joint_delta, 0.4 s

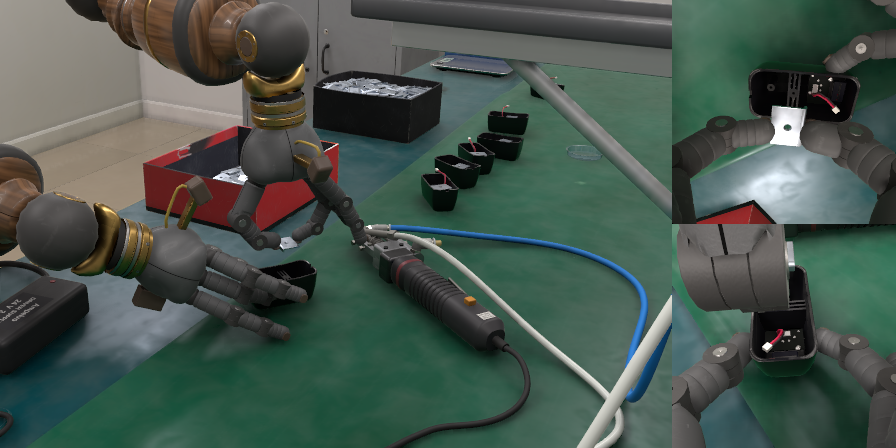R joints 22 -8 59 56 -54 9, 674 23 31, 47 77 -44, 85 -52 0, 34, tips 0 -27 144, 23 78 145, 0 25 146, -23 78 145. L joints 49 -17 41 -15 -89 71, 692 59 70, 5 5 -100, -52 -85 -7, 14, tips 0 19 129, 23 -83 143, 0 -13 131, -23 -91 138. Torso joints 771. Camera 1151 -625 447, -46 80 -39, 86 51 3

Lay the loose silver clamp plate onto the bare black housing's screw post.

R501500498500500500485t500513496i500500500m500482495r500500500 L501500491498509502486t500496498i500500500m500505498r500500500
